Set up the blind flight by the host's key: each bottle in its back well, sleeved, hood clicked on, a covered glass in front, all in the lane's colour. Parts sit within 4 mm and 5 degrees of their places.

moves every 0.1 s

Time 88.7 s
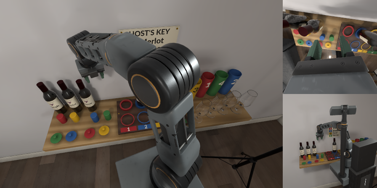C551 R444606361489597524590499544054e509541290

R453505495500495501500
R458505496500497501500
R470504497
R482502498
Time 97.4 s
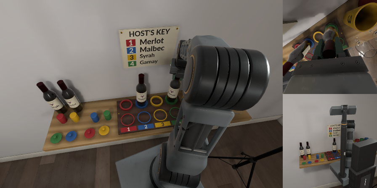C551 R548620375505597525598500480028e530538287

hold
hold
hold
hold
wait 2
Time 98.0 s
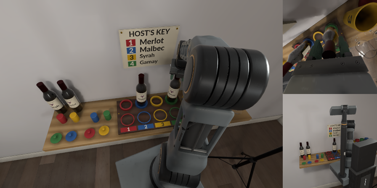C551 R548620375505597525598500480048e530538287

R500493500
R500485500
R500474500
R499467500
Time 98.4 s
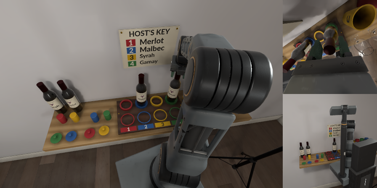C551 R548614375505597525598500480048e530537284

R491464499
R480467498
R466476496499499500500
R455487494499498500500
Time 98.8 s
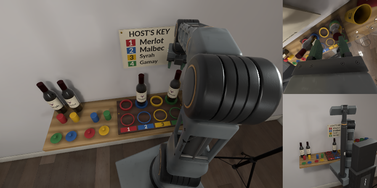C551 R539600374505597525598500481048e528536279

R450495493500497500500
R449501493500496500506
R448504493500496500500
R448505493500496500500
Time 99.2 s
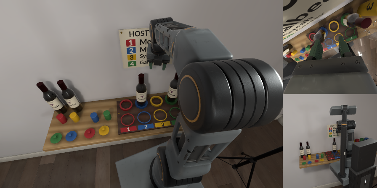C551 R517599371505597525599499486048e526536276

R448505493500495501500
R448505493500495501500
R448504493500496501500
R448504493500495501500
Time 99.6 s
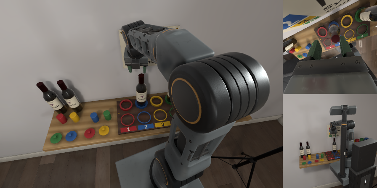C551 R493601368503597525600499492054e524536279

R448505494500495501500
R447505494500495500500
R447505493500495500500
R448505493500496501500
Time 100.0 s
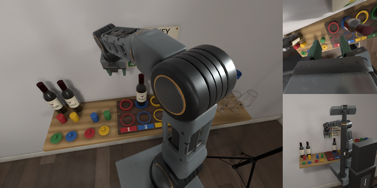C551 R470603365501597526600499500054e517538285

R448505493500496501500
R448505494500495501500
R448505494500495501500
R448505493500496501500
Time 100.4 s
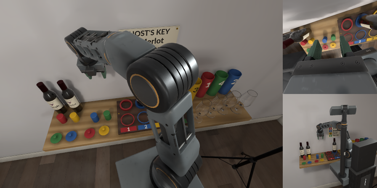C551 R447604362499597526600499506054e507541291

R448505493500496500500
R448505494500495500500
R448505494500496501500
R449505493500497501500
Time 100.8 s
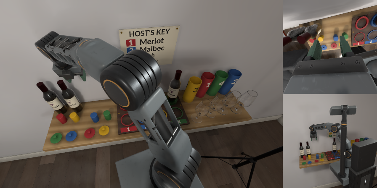C551 R424606360497597525599499512054e493549296

R452505493
R457504495501498500500
R469503496
R482502498
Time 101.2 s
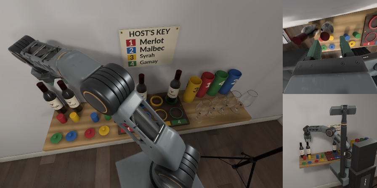C551 R406608357497597526599499515054e479560300

R492500499
hold
hold
hold
hold
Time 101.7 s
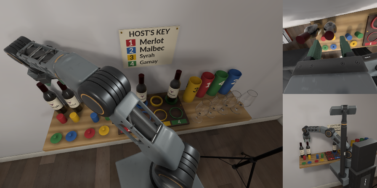C551 R404608357497596526599499515054e478561300

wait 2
R500504502
R500510503
R500518505
R500524506499500501500
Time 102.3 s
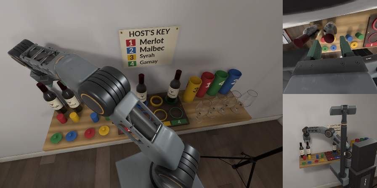C551 R403611358497596526599499515054e477562301

R499524506
R499521506
R500516504
R500510503
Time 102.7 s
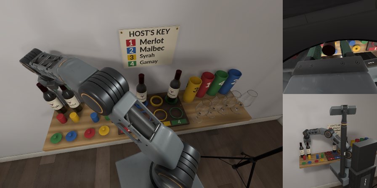C551 R403622361496597525599500515054e476564303

R500504501
hold
R500500500500500500460
R500500500500500500460
R500500500500500500460
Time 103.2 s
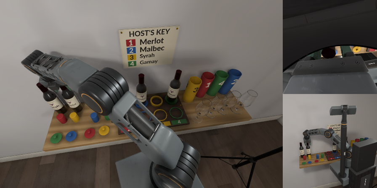C551 R403623361496597525599500515054e476565303

hold
hold
R500500500500500500460
R500500500500500500463
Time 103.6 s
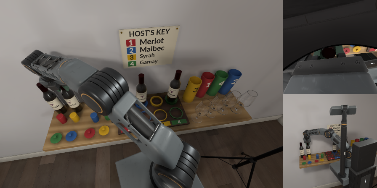C551 R403623361496597525599500515028e476565303

hold
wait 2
R501494500
R503488500
R513482501
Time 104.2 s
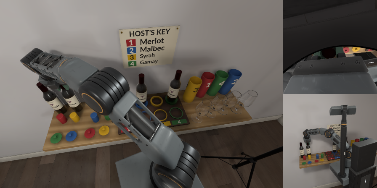C551 R404621361496597525599500515028e476564303

R525480501501499500500
R539482502501498500500
R548488502500497500500
R553491502500496500500
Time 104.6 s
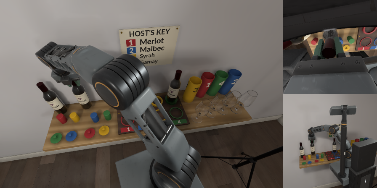C551 R422615362495597525598500519028e488552299

R553492502500496499500
R552493502500496499500
R552493502500496500500
R553493502500496500500
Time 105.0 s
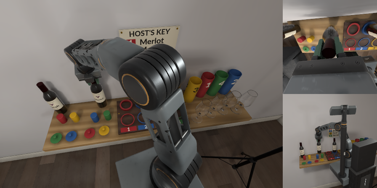C551 R446613362493596525597500525028e504543293

R553492502500496499500
R551493502500496500500
R551494502500497500500
R545496502500498500500
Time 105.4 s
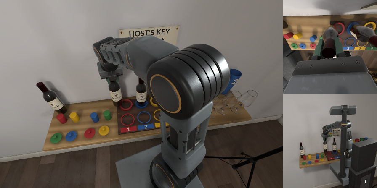C551 R468612363492597525595500531028e517538285

R535499502500498499500
R522503501
R512506501
R505504500
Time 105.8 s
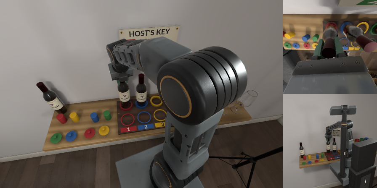C551 R477614363492597525595499532028e521537282

hold
hold
hold
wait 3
R500500500
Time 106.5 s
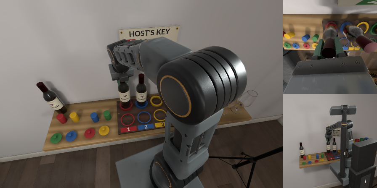C551 R477614364492597525595500532028e521537282

R499503501
R499505501
R500506500
R501506499
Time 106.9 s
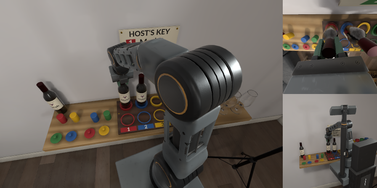C551 R477618364492597525595500532028e520537284

R501505499
R500504500
R500503500
hold
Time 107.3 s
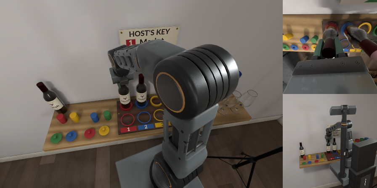C551 R477620364492597525595500532028e519538285

hold
hold
R500502500500500500520
hold
hold
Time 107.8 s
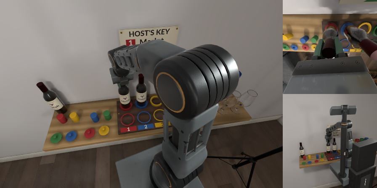C551 R477620364492597525595500532028e519538285

hold
hold
hold
hold
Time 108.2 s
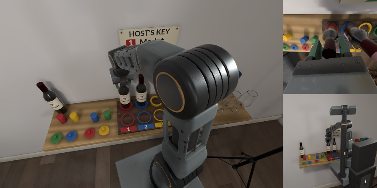C551 R477620364492597525595500532048e519538285

hold
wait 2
R500492500
R500484500
R500473500
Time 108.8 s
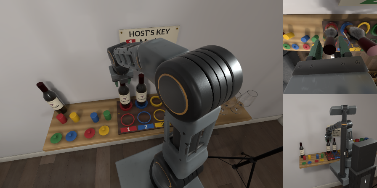C551 R477615364492597525595500532048e520537284

R498466500
R487468498
R474476496501499501500
R459487495502498501500
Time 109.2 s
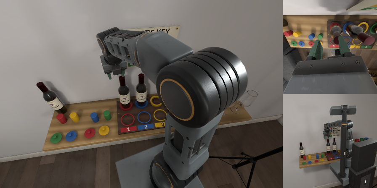C551 R469603363491596526594500533048e520537281

R450496493503498501500
R445502493504497502500
R445504493505496502506
R446505493505496502500
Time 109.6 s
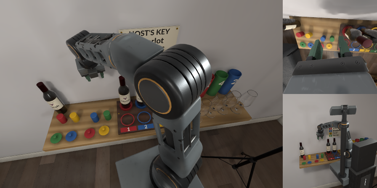C551 R445603360488594531593499537048e512539286

R445506492505496503500
R445505492505496503500
R446505493505496503500
R445506493505496503500
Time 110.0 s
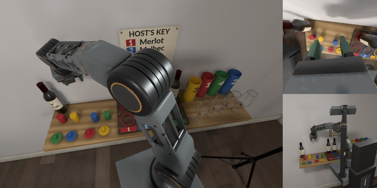C551 R421606357483591537591500542054e499544291

R445505493505497503500
R445505493505497503500
R446505493505496503500
R449505493504497502500
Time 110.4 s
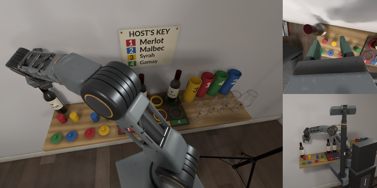C551 R396608354478588543589499546054e484553293

R454505493502498502500
R466504495
R480502498
R491500500
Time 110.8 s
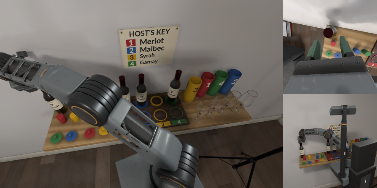C551 R383609352477587544588500547054e473564295

hold
R500500500
hold
hold
R500500501501500500500
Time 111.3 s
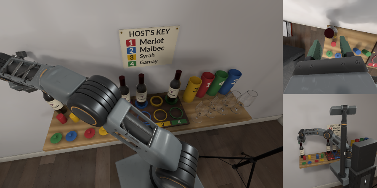C551 R383609352476587544588500548054e472564295

hold
hold
R500504502
R499509505
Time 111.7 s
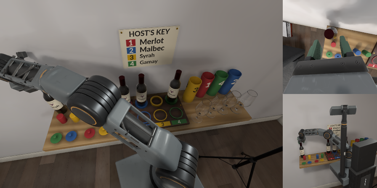C551 R383610353476586544588500548054e472565295

R497516509
R495522511
R494522511
R495518509
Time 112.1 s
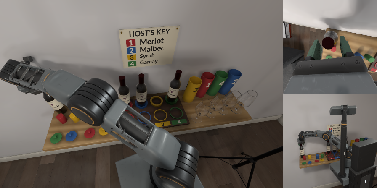C551 R381619357477587544588499547054e469569298

R496513507
R497509505
R499505502
hold
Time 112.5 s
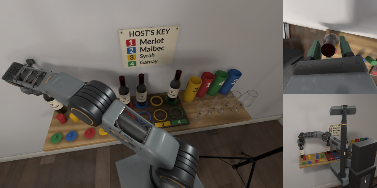C551 R380623359476586544588500548054e467573300

hold
R500500500500500500460
R500500500500500500460
R500500500500500500460
hold
R501500500500500500460
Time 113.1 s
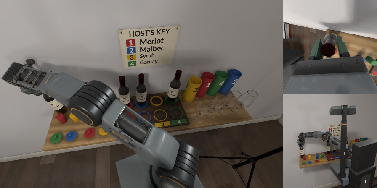C551 R380623359476586544588500548041e467573299

R501500500500500500460
hold
hold
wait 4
R500493501
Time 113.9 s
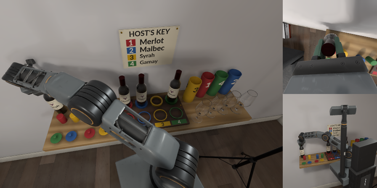C551 R380623359476586544588500548028e467572299

R500485500
R501472499
R503461496
R506453491
